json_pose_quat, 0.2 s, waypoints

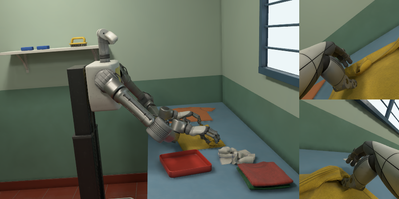R 670 -154 835, 66 -4 -75, 57 -62 54, 45, tips 14 20 134, 25 82 135, 6 82 135, -11 81 131. L 607 124 844, 58 0 -82, -82 -7 -57, 47, tips 13 -18 134, 25 -82 135, 7 -81 135, -12 -82 132. Base. Camera 312 -1794 1482, 0 98 -22, 100 -1 -7
{"right": {"position": [0.670, -0.154, 0.835], "rotation": [0.172, 0.844, 0.401, 0.310], "gripper": 0.045, "thumb": [0.014, 0.020, 0.134], "index": [0.025, 0.082, 0.135], "middle": [0.006, 0.082, 0.135], "ring": [-0.011, 0.081, 0.131]}, "left": {"position": [0.607, 0.124, 0.844], "rotation": [0.207, -0.696, 0.651, -0.220], "gripper": 0.047, "thumb": [0.013, -0.018, 0.134], "index": [0.025, -0.082, 0.135], "middle": [0.007, -0.081, 0.135], "ring": [-0.012, -0.082, 0.132]}, "base": [0.000, 0.000, 0.000]}

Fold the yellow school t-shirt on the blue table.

{"right": {"position": [0.669, -0.154, 0.836], "rotation": [0.157, 0.853, 0.411, 0.280], "gripper": 0.047, "thumb": [0.013, 0.018, 0.134]}, "left": {"position": [0.605, 0.124, 0.845], "rotation": [0.187, -0.702, 0.657, -0.199], "gripper": 0.045, "thumb": [0.013, -0.020, 0.134], "index": [0.025, -0.081, 0.135]}}
